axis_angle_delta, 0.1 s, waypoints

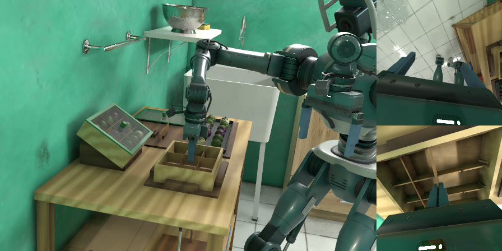R 468 -242 819, -1 0 -100, -76 -65 1, 2. L 476 223 1030, 0 0 -100, 0 -100 0, 110. Base. Camera 1286 724 1318, -61 -74 -30, -79 61 9

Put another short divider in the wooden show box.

right position: 0.1 0.0 -0.3; rotation: 0.08 0.20 -0.98 0.7; gripper: 0.0
left position: 0.0 0.1 0.0
base: -0.1 0.0 0.0
